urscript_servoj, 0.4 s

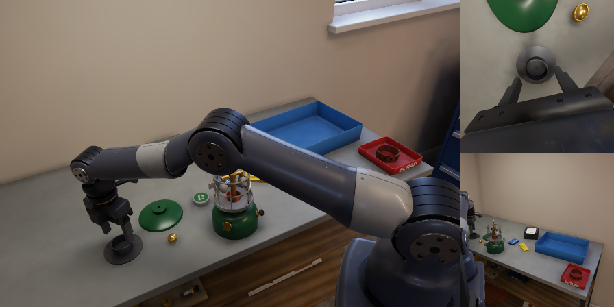R joints 1 79 25 0 77 -82, 729 -10 63, -1 0 -100, -99 16 1, 70. Torso joints 543. Base. Camera 232 449 710, 28 -77 -57, -95 -31 -6
servoj([0.0163, 1.3740, 0.4433, -0.0001, 1.3352, -1.4296])
rq_move(92)
set_torso([0.543])
set_base([0.000, 0.000, 0.0000])

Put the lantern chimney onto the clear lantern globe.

servoj([0.0170, 1.3869, 0.4419, 0.0008, 1.3195, -1.4296])
